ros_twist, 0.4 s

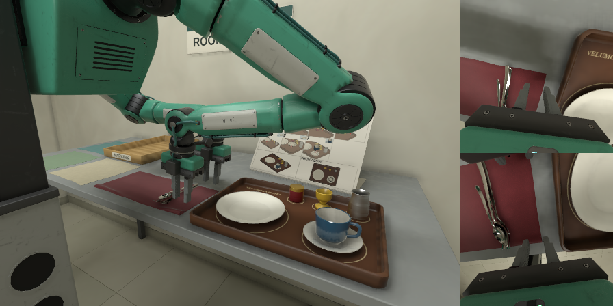R 209 -144 50, 0 8 -100, -1 -100 -8, 30. L 358 -141 50, 0 9 -100, 0 -100 -9, 30. Base. Camera -258 -571 335, 84 49 -25, 50 -86 0

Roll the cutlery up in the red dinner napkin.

right_twist: {linear: {x: -0.001, y: 0.002, z: 0.000}, angular: {x: 0.00, y: 0.00, z: 0.00}}
right_gripper: {position: 0.030}
left_twist: {linear: {x: 0.001, y: 0.002, z: 0.001}, angular: {x: 0.00, y: 0.00, z: 0.00}}
left_gripper: {position: 0.030}
cmd_vel: {linear: {x: 0.000, y: 0.000}, angular: {z: 0.000}}
